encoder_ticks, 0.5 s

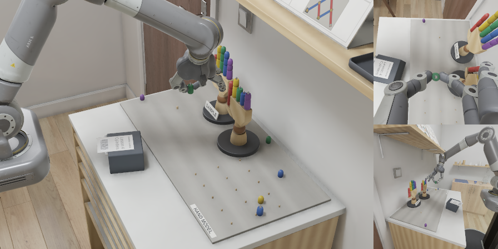R joints -5 25 -21 96 18 83 -55, 624 33 256, 7 50 -86, 100 -3 7, 11, tips 0 -18 175, 30 103 174, 0 16 177, -30 95 176. Torso joints 735. Base. Camera 100 -1262 1127, 30 75 -59, 93 -37 0
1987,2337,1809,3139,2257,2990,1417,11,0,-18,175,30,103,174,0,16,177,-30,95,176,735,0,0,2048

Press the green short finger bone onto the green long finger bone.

2062,2530,1832,2786,2204,3163,1444,0,0,8,162,30,108,170,0,-23,154,-30,95,176,735,0,0,2048
